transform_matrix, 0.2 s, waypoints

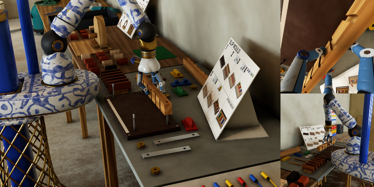R 432 -173 956, 0 0 -100, 99 13 0, 58, tips 0 -12 147, 39 29 147, -40 29 147. Base. Camera 175 -1884 1638, 11 92 -37, 99 -15 -7
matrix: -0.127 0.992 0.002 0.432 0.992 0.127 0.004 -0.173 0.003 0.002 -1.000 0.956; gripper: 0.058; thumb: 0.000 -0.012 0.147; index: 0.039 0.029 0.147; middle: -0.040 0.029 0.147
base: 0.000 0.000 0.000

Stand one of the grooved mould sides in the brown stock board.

matrix: -0.128 0.992 0.003 0.434 0.992 0.128 0.004 -0.170 0.004 0.004 -1.000 0.955; gripper: 0.043; thumb: 0.000 0.001 0.140; index: 0.038 0.021 0.147; middle: -0.038 0.021 0.147
base: 0.000 0.000 -0.001
